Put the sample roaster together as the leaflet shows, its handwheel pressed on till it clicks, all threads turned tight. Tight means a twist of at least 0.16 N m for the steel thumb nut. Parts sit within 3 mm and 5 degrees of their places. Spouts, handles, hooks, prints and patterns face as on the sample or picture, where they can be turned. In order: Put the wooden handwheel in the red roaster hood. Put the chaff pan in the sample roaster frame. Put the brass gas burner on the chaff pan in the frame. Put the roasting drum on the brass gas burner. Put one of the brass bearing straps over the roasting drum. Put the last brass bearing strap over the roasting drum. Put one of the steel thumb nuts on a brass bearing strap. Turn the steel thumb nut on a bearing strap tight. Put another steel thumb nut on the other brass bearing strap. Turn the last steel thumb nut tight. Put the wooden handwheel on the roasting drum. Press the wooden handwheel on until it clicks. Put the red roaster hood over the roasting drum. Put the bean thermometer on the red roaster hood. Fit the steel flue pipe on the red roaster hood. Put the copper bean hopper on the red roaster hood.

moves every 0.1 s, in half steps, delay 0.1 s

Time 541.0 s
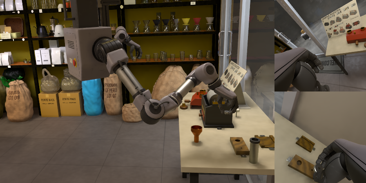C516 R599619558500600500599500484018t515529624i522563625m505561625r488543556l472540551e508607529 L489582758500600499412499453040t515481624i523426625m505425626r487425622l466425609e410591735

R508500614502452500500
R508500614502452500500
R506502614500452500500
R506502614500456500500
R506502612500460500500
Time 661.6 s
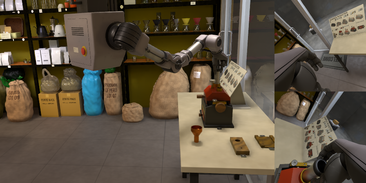C516 R616594663500600501560499580050t515514624i523579625m505579625r489541561l473539555e538566600 L476560739500600500421500438055t515488624i524418625m505418625r489460566l473462559e402570705

Rl500500503
hold
Rr500500501
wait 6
R500480500t500497500i500504500m500503500
R499460497t500493500i501507500m500507500
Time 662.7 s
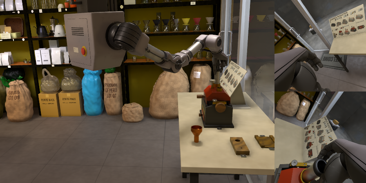C516 R616594663500600501560499580056t515511624i524582625m505582625r489540566l473538559e538566600 L476560739500600500421500438055t515488624i524418625m505418625r489460566l473462559e402570705

R500446487t500491500i501510500m500510500
R501450469t500493500m500507500
R499464434
R500484402
R496496389
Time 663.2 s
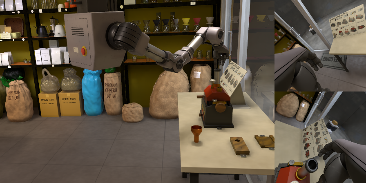C516 R616582655501600501560499580075t515502624i525592625m505592625r489540566l473538559e539567597 L476560739500600500421500438055t515488624i524418625m505418625r489460566l473462559e402570705

R492496387
R487498389499502502500
R481498388499504502500
R472500392499504502500
R464502394499506502500
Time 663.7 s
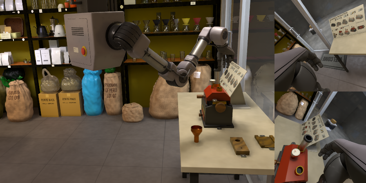C516 R613581625501600501562499579076t515501624i525592625m505592625r489540566l473538559e542582577 L476560739500600500421500438055t515488624i524418625m505418625r489460566l473462559e402570705

R454502400499508502500
R444504406499510502500
R437508414499510502500
R432516420501510503500
R434534433501510503500
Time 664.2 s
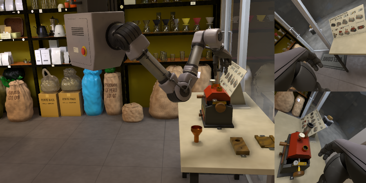C516 R599581599501600501568499574076t515501624i525592625m505592625r489540566l473538559e540592547 L476560739500600500421500438055t515488624i524418625m505418625r489460566l473462559e402570705

R439554445499510502500
R446574457499508502500
R451592465501506503500
R454596471501506503500
R455598474500506500500
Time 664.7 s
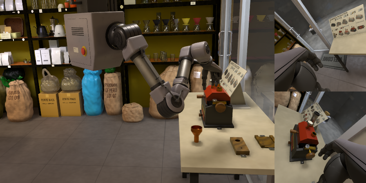C516 R584598585501600500573499568076t515501624i525592625m505592625r489540566l473538559e525596515 L475560739500600500421500438055t515488624i524418625m505418625r489460566l473462559e402570705

R457600475500506500500
R456602472499506502500
R456598472500506500500
R461588475500506500500
R467572480
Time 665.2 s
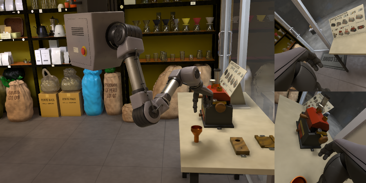C516 R572625577500600501577499564076t515501624i525592625m505592625r489540566l473538559e498602506 L476560739500600500421500438055t515488624i524418625m505418625r489460566l473462559e402570705

R478550486500502500500
R489526492
hold
hold
hold
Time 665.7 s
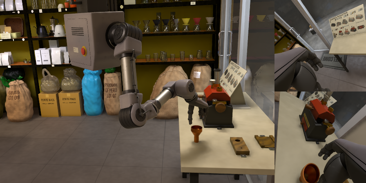C516 R566636574500600501578500562076t515501624i525592625m505592625r489540566l473538559e487602505 L475560739500600500421500438055t515488624i524418625m505418625r489460566l473462559e402570705

hold
hold
R500518500
R500538500
R499544502
R499544502
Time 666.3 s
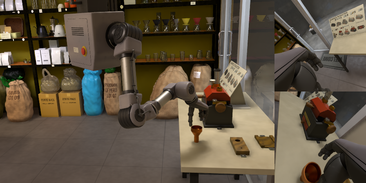C516 R566640574500600500578500562076t515501624i525592625m505592625r489540566l473538559e486603507 L476560739500600500421500438055t515488624i524418625m505418625r489460566l473462559e402570705

R500536500
R500526500
R500516500
hold
hold
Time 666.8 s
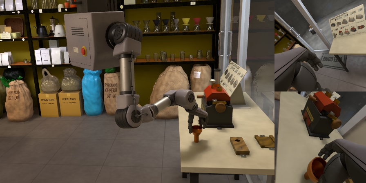C516 R566649574500600500578500562076t515501624i525592625m505592625r489540566l473538559e483604510 L476560739500600500421500438055t515488624i524418625m505418625r489460566l473462559e402570705

hold
Rt500504500i500497500m500496500
Rt500505500i500495500m500495500
Rt500505500m500495500
Rt500505500i500495500m500495500
Rt500505500i500495500m500495500
Rt500505500i500495500m500495500
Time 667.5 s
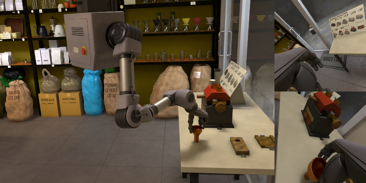C516 R566649574500600500578500562065t515507624i524587625m505586625r489540566l473538559e483604510 L476560739500600500421500438055t515488624i524418625m505418625r489460566l473462559e402570705

Rt500504500i500495500m500495500
Rt500504500i500495500m500495500
Rt500504500i500495500m500495500
Rt500499500i500495500m500501500
Rt500502500i500499500m500499500
Rt500510499i500497499m500496499r500500499l500500499
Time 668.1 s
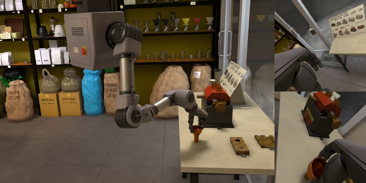C516 R566649574500600500578500562054t515510624i523579626m505580625r489540566l473538559e483604510 L476560739500600500421500438055t515488624i524418625m505418625r489460566l473462559e402570705

Rt501518498i500494499m500492498r500500497l500500497
Rt501519498i499492499m500491498
Rt502519498i499491499m500490498r500500497
Rr500500497l500500498
Rl500500498
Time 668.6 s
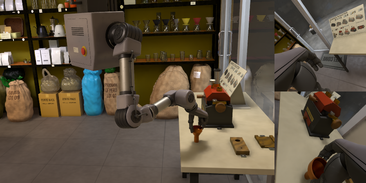C516 R566649574500600500578500562051t515513624i523579625m505579625r489540562l473538556e483604510 L476560739500600500421500438055t515488624i524418625m505418625r489460566l473462559e402570705

Rr500500497l500500498
Rr500501497l500501498
R501492498
R501476498498502499500r500501498l500501498
R501456498
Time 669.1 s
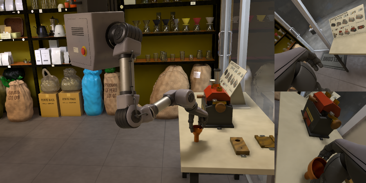C516 R566647574500600500579500562051t515513624i523579625m505579625r488541558l473539553e483604510 L475560739500600500421500438055t515488624i524418625m505418625r489460566l473462559e402570705

R504442502
R512422507t501518497i499491499r500501499l500501499
R525406516
R533400522
R536396526
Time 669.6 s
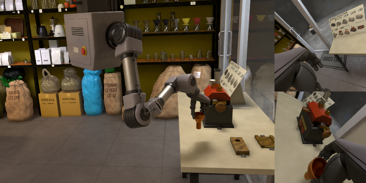C516 R570627576501600500579500561051t515513624i523579625m505579625r488542556l472540551e492603507 L475560739500600500421500438055t515488624i524418625m505418625r489460566l473462559e402570705

R537396524
R537394524
R537398524
R538404527
R546416536
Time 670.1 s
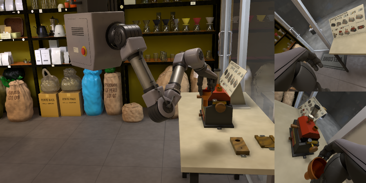C516 R580599583501600500579500561051t515513624i523579625m505579625r488542556l472540551e517600515 L475560739500600500421500438055t515488624i524418625m505418625r489460566l473462559e402570705

R555442550
R563466565
R568486577
R565498587
R555502597
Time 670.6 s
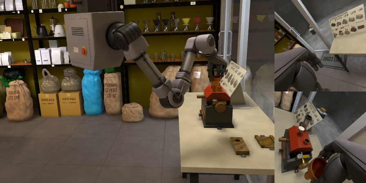C516 R596588599500600500579500561051t515513624i523579625m505579625r488542556l472540551e531598549 L476560739500600500421500438055t515488624i524418625m505418625r489460566l473462559e402570705

R547502602
R544504605
R542504604
R541504601
R533508581
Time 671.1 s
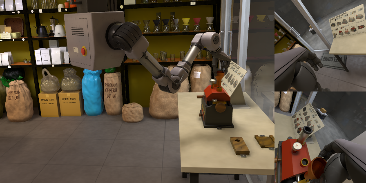C516 R608588627499600500579501561051t515513624i523579625m505579625r488542556l472540551e533588580 L475560739500600500421500438055t515488624i524418625m505418625r489460566l473462559e402570705

R520518552
R510520524
hold
R502504501
R500502500
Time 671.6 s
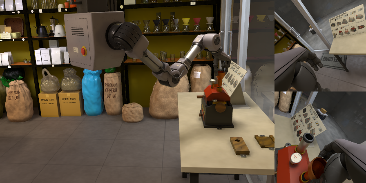C516 R613590637500600500579500561051t515513624i523579625m505579625r488542556l472540551e533582589 L475560739500600500421500438055t515488624i524418625m505418625r489460566l473462559e402570705

hold
hold
hold
R498504499
R498510499
R497512501
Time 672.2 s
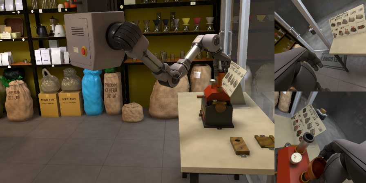C516 R612591637500600500579500561051t515513624i523579625m505579625r488542556l472540551e533583588 L476560739500600500421500438055t515488624i524418625m505418625r489460566l473462559e402570705

R497512501
R498510499
R500510500
R500510500
R500512500
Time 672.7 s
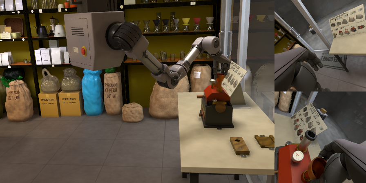C516 R612594637500600500579500561051t515513624i523579625m505579625r488542556l472540551e532584588 L476560739500600500421500438055t515488624i524418625m505418625r489460566l473462559e402570705

R500512500
R500512500
R500510500
R500510500
R500510500
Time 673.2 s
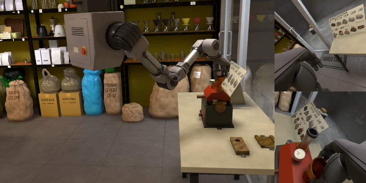C516 R612598637500600500579500561051t515513624i523579625m505579625r488542556l472540551e531586587 L476560739500600500421500438055t515488624i524418625m505418625r489460566l473462559e402570705

R500510500
R500508500
hold
hold
R498504499502500501500t502516498i499492499m500491498r500501499
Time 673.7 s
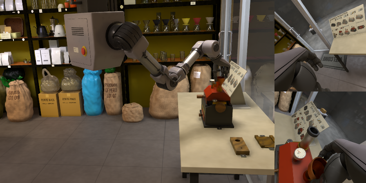C516 R612599637501600500579500561051t515513624i523579625m505579625r488542556l472540551e530586587 L476560739500600500421500438055t515488624i524418625m505418625r489460566l473462559e402570705

R500502500t501507500i500496500m500496500
Rt500499500i500501500m500500501r500499500
Rm500501500r500499501
R498500499i500501500
Rt500499500i500501500m500501499
Ri500502500m500502500
Rt500495500i501506500m500506500r500500501l500499501
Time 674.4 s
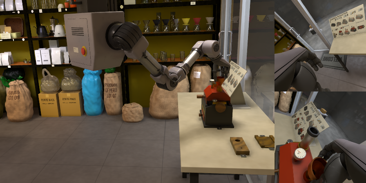C516 R612599637500600501579499561055t515511624i524581625m505581625r488542557l472540551e530586586 L476560739500600500421500438055t515488624i524418625m505418625r489460566l473462559e402570705

Rt500492500i501509500m500508500r500499505l500499504
Rt500493500m500507500r500499505l501498505
Rr500499506l500498505
Rt500499500r500499505l500499504
Rl500500503
